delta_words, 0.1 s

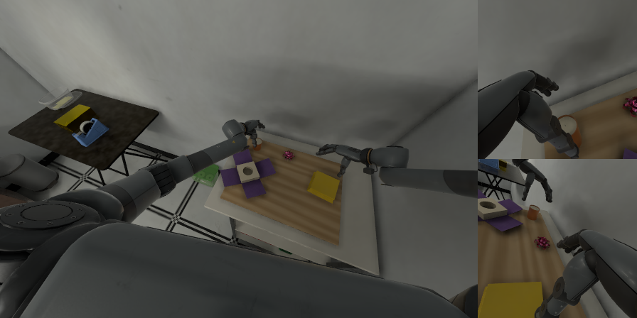R 413 621 383, -23 97 1, -49 -12 87, 96, tips 17 -19 119, 29 110 122, 6 113 122, -19 113 118. L 102 638 565, 41 91 6, -33 21 -92, 96, tips 17 13 122, 29 -106 123, 6 -107 125, -18 -107 121. Base. Camera 1599, 0 84 55, 100 0 0

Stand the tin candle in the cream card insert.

R right 0t500500500i501504498m500500500r500500500 L down 4 away 1 cw 2 tipleft 5i500500500m500500500 B500500500
